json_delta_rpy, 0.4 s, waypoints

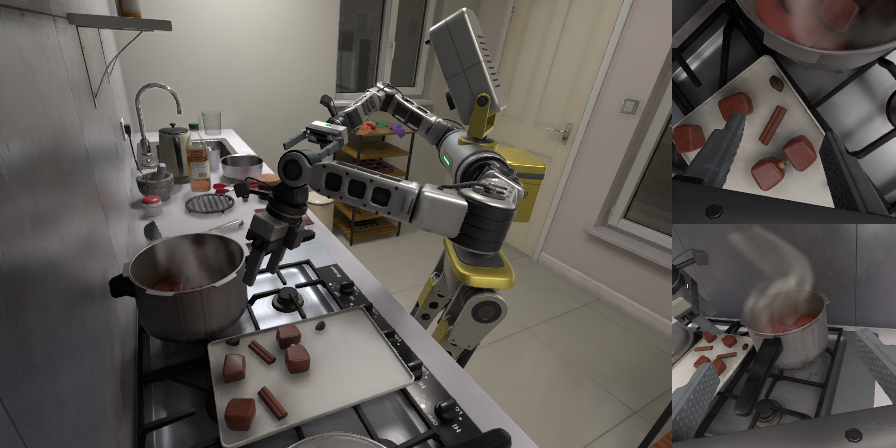R 500 77 331, 53 80 -27, 84 -55 1, 110. L 515 455 201, 32 12 -94, -33 -91 -23, 61. Base. Camera 354 988 582, 5 -89 -45, -99 -8 6

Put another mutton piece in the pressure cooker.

{"right": {"position": {"x": 0.5, "y": -0.1, "z": -0.1}}, "left": {"position": {"x": -39.1, "y": 1.7, "z": -61.4}, "rotation": {"roll": -4.8, "pitch": 14.8, "yaw": -26.2}}}
